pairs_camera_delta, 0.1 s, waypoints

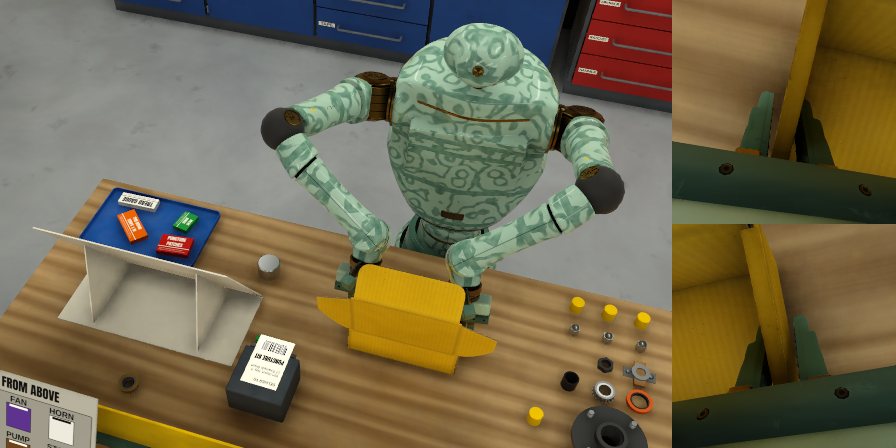R 45 210 1601, -13 90 42, -96 -22 16, 19. L 271 262 1563, 1 91 41, -96 -11 27, 20. Base. Camera 1359, 1 -67 -75

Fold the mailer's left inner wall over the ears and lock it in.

R: position x=+0 y=+3 z=+1 rotation rx=-0.3 ry=-0.8 rz=+0.5 grip=+3 | L: position x=+3 y=+10 z=+7 rotation rx=-0.8 ry=+0.1 rz=-1.3 grip=-1 | base forward=+0 left=+0 turn_left=+0.0
